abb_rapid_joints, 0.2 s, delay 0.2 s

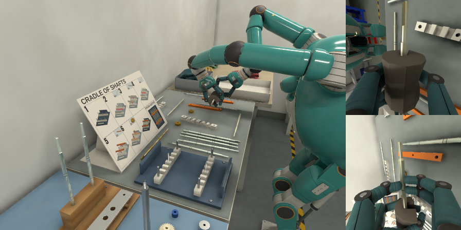R joints 132 45 -128 134 33 -69 -42, 490 -101 129, 74 3 -67, -67 -2 -75, 3, tips 0 -11 129, 12 9 130, -12 9 130. L joints 115 20 -108 48 -37 95 42, 467 -1 104, -56 0 -83, 83 0 -56, 9, tips 0 14 146, 12 -13 147, -12 -12 147. Torso joints 439. Base. Camera 288 1088 554, 33 -84 -43, -93 -37 1
T_ROB_R: MoveAbsJ [132.4,44.9,-127.5,134.0,33.1,-68.7,-42.4], vmax, fine, tool0;
T_ROB_R: g_MoveTo 2.8;
T_ROB_R: Set_thumb [0.0,-10.5,128.9];
T_ROB_R: Set_index [11.5,9.2,130.0];
T_ROB_R: Set_middle [-11.5,9.5,130.4];
T_ROB_L: MoveAbsJ [114.6,19.6,-108.4,48.3,-37.4,94.5,42.2], vmax, fine, tool0;
T_ROB_L: g_MoveTo 9.2;
T_ROB_L: Set_thumb [0.0,14.0,145.7];
T_ROB_L: Set_index [11.5,-12.6,146.9];
T_ROB_L: Set_middle [-11.5,-12.0,146.6];
Set_torso [439.5];
Set_base [0.0,0.0,0.0];

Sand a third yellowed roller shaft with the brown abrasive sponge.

T_ROB_R: MoveAbsJ [136.1,47.4,-127.2,131.5,43.3,-59.6,-49.5], vmax, fine, tool0;
T_ROB_R: g_MoveTo 0.3;
T_ROB_R: Set_thumb [0.0,7.0,115.5];
T_ROB_R: Set_index [11.5,-5.5,120.6];
T_ROB_R: Set_middle [-11.5,-6.5,119.3];
T_ROB_L: MoveAbsJ [119.1,35.0,-112.6,70.3,-41.7,82.0,43.4], vmax, fine, tool0;
T_ROB_L: g_MoveTo 0.5;
T_ROB_L: Set_thumb [0.0,11.8,145.2];
T_ROB_L: Set_index [11.5,-11.0,146.1];
T_ROB_L: Set_middle [-11.5,-9.8,146.0];
Set_torso [437.7];
Set_base [-0.2,0.2,0.0];
